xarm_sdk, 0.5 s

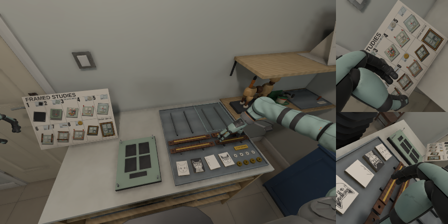R 391 -393 130, 1 1 -100, -1 100 1, 81, tips 12 -11 103, 20 89 104, 5 90 105. L 440 447 312, 0 0 -100, -97 25 0, 30, tips 12 -18 104, 17 -61 105, 4 -61 105. Base. Head -12 42. Camera 83 -17 665, 71 -15 -69, -20 -98 0
right.set_servo_cartesian([391.3, -392.9, 129.7, 179.1, 0.6, -179.4])
right.set_gripper_position(850)
right.move_thumb(12.4, -10.5, 102.9)
right.move_index(20.4, 88.9, 103.8)
right.move_middle(5.4, 89.7, 105.3)
left.set_servo_cartesian([440.1, 446.5, 312.0, 179.9, 0.0, -104.2])
left.set_gripper_position(321)
left.move_thumb(12.4, -17.7, 104.2)
left.move_index(17.4, -60.5, 105.3)
left.move_middle(3.8, -60.8, 105.2)
base.move(0.0, 0.0, 0.0)
head.move(-11.5, 42.5)

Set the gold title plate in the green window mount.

right.set_servo_cartesian([385.3, -497.6, 84.9, 180.1, 0.3, -180.0])
right.move_thumb(12.4, -9.9, 103.2)
right.move_index(20.3, 88.5, 104.2)
right.move_middle(5.3, 89.3, 105.1)
left.set_servo_cartesian([440.1, 446.6, 312.1, 179.9, 0.0, -104.2])
left.set_gripper_position(324)
left.move_index(17.3, -60.4, 105.3)
base.move(0.1, -0.1, 0.0)
